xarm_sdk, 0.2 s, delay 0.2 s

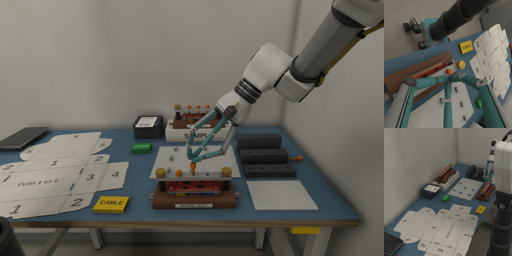R 275 -378 129, -5 60 -80, 72 58 39, 0, tips 0 -7 200, 5 3 200, -5 3 201. Base. Camera -218 -435 435, 91 11 -41, 10 -99 -4
arm.set_servo_cartesian([275.2, -378.1, 129.4, 153.9, -27.6, 141.5])
arm.set_gripper_position(0)
arm.move_thumb(0.0, -6.7, 200.1)
arm.move_index(5.1, 2.9, 200.3)
arm.move_middle(-5.5, 3.0, 200.5)
base.move(0.0, 0.0, 0.0)

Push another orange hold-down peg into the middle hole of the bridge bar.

arm.set_servo_cartesian([275.5, -375.6, 130.4, 167.9, -12.1, 141.6])
arm.move_thumb(0.0, -1.3, 198.2)
arm.move_index(-3.8, -2.0, 197.4)
arm.move_middle(2.6, -1.9, 197.7)
base.move(0.0, 0.1, 0.0)
